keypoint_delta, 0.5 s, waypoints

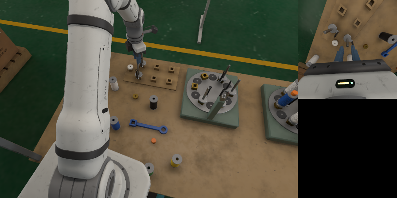R -60 650 613, 0 100 0, 44 0 -90, 23. Base. Camera 1605, -1 86 51, 100 1 0

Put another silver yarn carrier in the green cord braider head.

R499550500
